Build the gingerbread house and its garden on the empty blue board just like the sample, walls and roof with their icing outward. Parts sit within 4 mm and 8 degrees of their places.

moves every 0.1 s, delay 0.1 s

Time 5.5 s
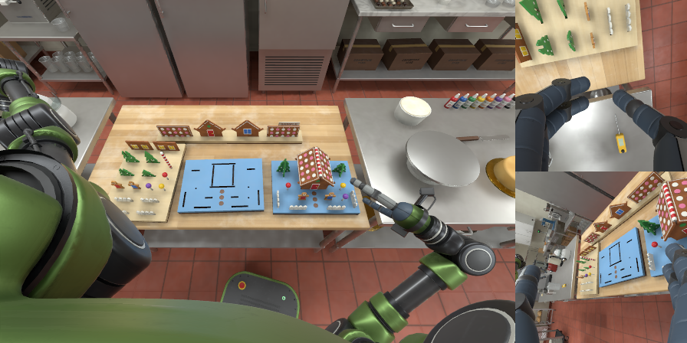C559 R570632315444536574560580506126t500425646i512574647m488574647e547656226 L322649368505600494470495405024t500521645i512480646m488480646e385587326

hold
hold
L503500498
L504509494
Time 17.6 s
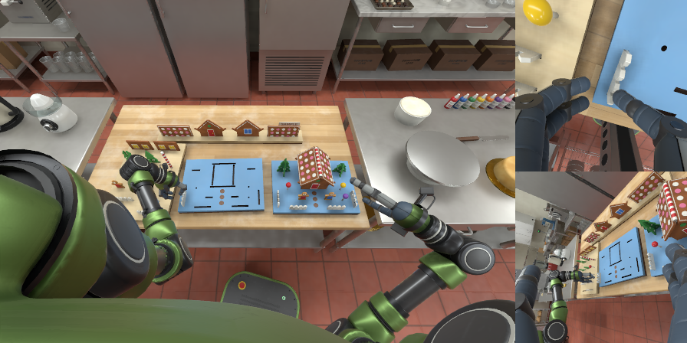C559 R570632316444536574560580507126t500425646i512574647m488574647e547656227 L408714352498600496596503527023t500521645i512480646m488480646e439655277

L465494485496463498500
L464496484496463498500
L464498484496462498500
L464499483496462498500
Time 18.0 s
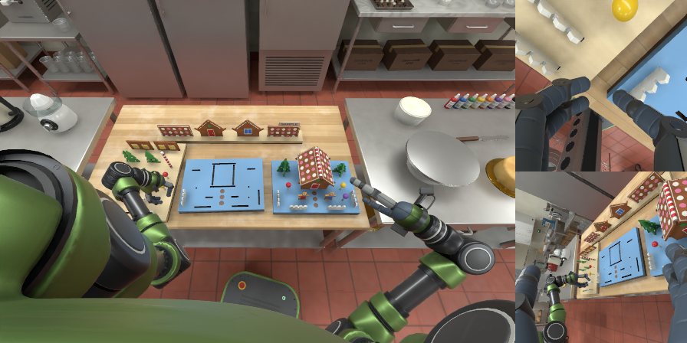C559 R570632316444536574560580507126t500425646i512574647m488574647e547656227 L397713347503600492577503563023t500521645i512480646m488480646e437655275

L464500483496462498500
L464502483497463498500
L466504484497464498500
L469505485497467498500
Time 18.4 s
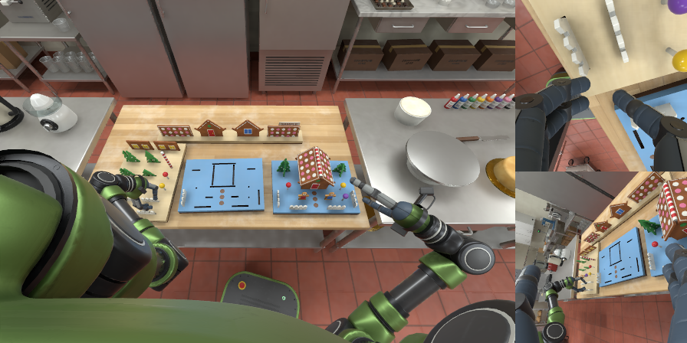C559 R570632316444536574560580506126t500425646i512574647m488574647e547656227 L385713342510599490543504590023t500521645i512480646m488480646e436655274

L474508486497471498500
L479510488498476499500
L486513491498482499500
L493514493499489500500
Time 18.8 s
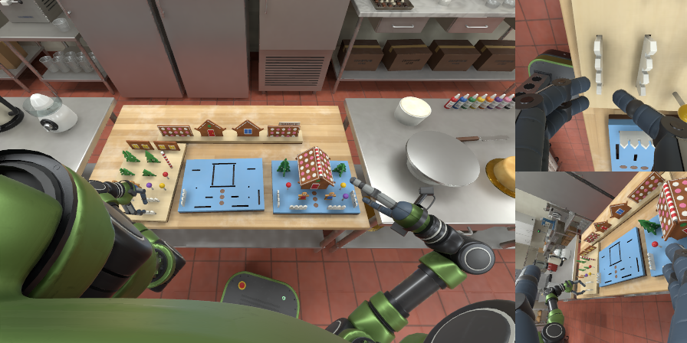C559 R570632316444536574560580506126t500425646i512574647m488574647e548656227 L376716338516598492512506599023t500521645i512480646m488480646e434655273

L497511495499494500500
hold
hold
hold
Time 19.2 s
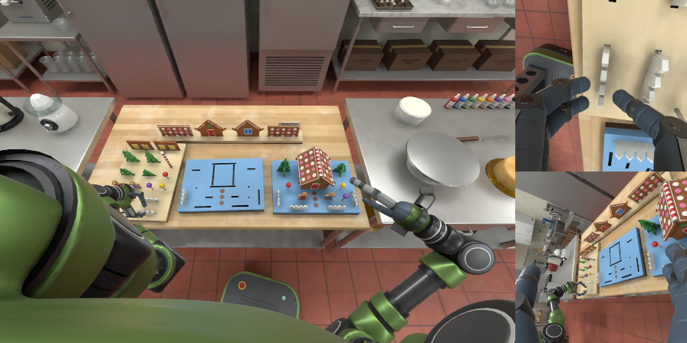C559 R570632316444536574560580506126t500425646i512574647m488574647e547656227 L375719337517598492505508600023t500521645i512480646m488480646e434655273

hold
L500507499
L500514499
L500519500
L500518499
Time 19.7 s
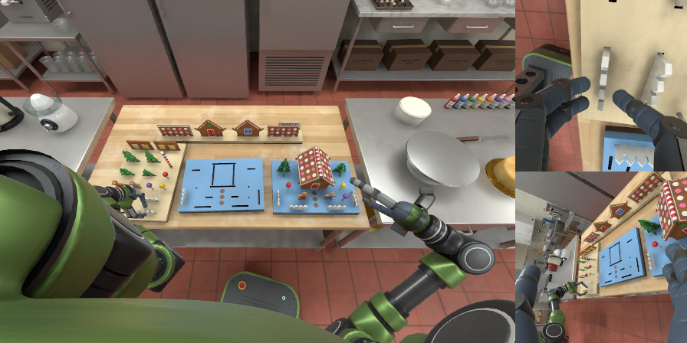C559 R570632316444536574560580506126t500425646i512574647m488574647e547656227 L375722337517598491505508600023t500521645i512480646m488480646e433655273

L500512499
L500506499
hold
Lt500497501i500504500m500504500
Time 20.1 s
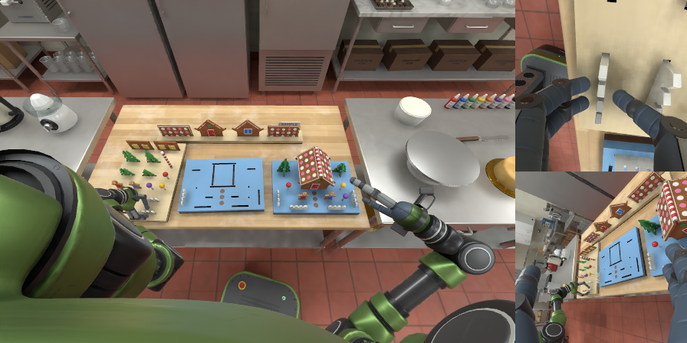C559 R570632316444536574560580506126t500425646i512574647m488574647e548656227 L375727337517598491505508600023t500521645i512480646m488480646e433654273

Li500505500m500505500
Lt500496500
Lt500495500i500505500m500505500
Lt500495500i500505500m500505500
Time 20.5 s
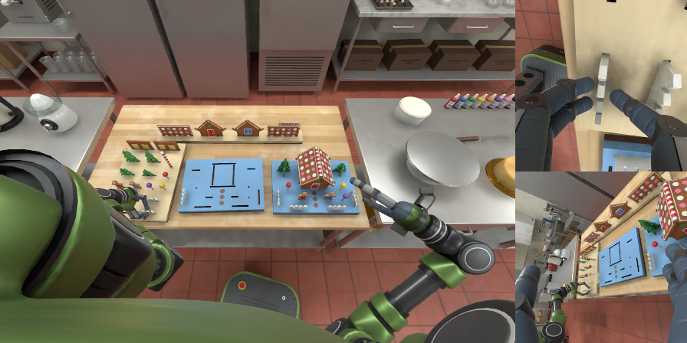C559 R570632316444536574560580506126t500425646i512574647m488574647e547656227 L375727337517598491505508600016t500517646i512485646m488485647e433654273

Lt500495500i500505500m500505500
Lt500495500i500505500m500505500
Lt500495500i500505500m500505500
Lt500499500i500505500m500505500
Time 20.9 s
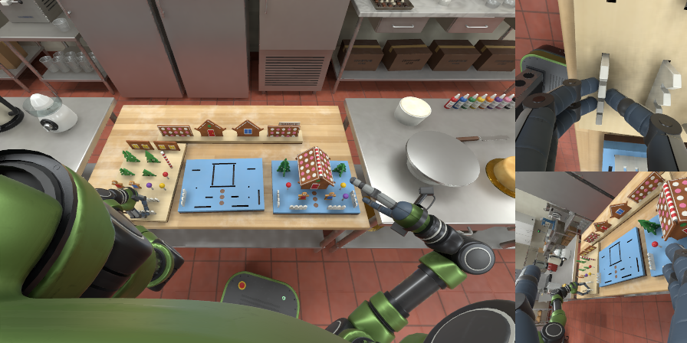C559 R570632316444536574560580506126t500425646i512574647m488574647e547656227 L375727337517598491505508600005t500512646i512490647m488490647e433654273

Lt500494497i500504498m500504498
Lt500488494i500508496m500508496
Lt500483491i500511494m500511494
L500498499t500485492
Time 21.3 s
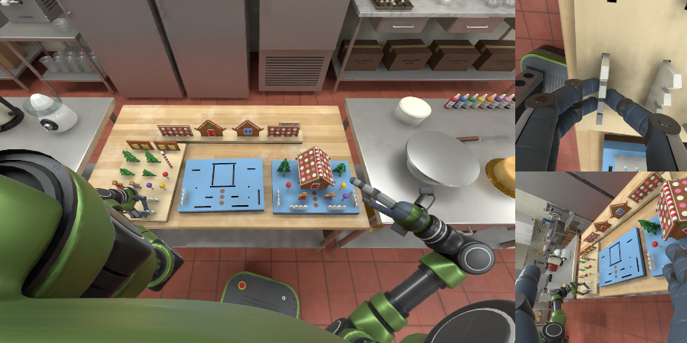C559 R570632316444536574560580506126t500425646i512574647m488574647e547656227 L375727337517598491505508600002t500510645i512491647m488492647e433654273

L500494499t500485493i500512495m500512495
L500488499
L500483499
L501480499
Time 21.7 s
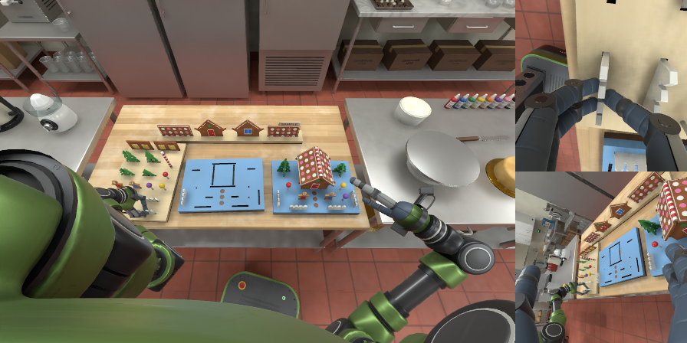C559 R570632316444536574560580506126t500425646i512574647m488574647e547656227 L375725337517598492505508600001t500510644i512492646m488492646e433654273

L501485499
L501491499
hold
hold
